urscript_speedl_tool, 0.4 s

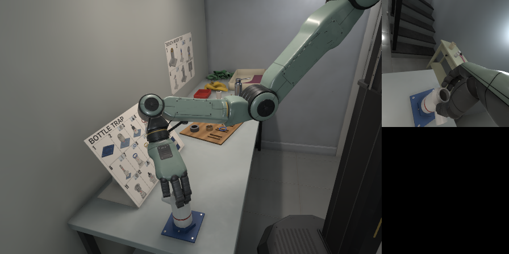R -83 480 503, -1 100 0, 34 0 -94, 46, tips 19 23 149, 30 88 150, 8 88 150, -13 48 79. Base. Camera 617, -5 47 88, 100 10 0

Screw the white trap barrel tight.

speedl(in_tool([0.000, -0.001, -0.001, 0.00, 0.00, -0.06]), a=5)
rq_move(155)
set_thumb([0.000, 0.000, 0.000])
set_index([0.000, 0.000, 0.000])
set_middle([0.000, 0.000, 0.000])
set_ring([0.000, 0.000, 0.000])
set_base([0.000, 0.000, 0.000])
